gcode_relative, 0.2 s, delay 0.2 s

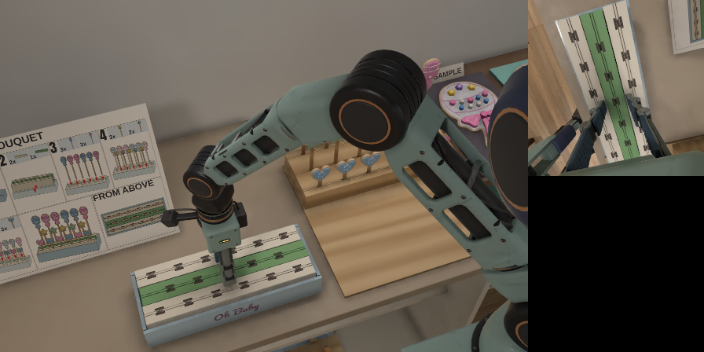R 420 360 96, 1 0 -100, 100 0 1, 46. Base. Camera -210 452 1095, 62 -18 -76, -32 -95 -3

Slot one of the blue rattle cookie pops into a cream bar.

G91 G1 X2.7 Y-2.3 Z23.3
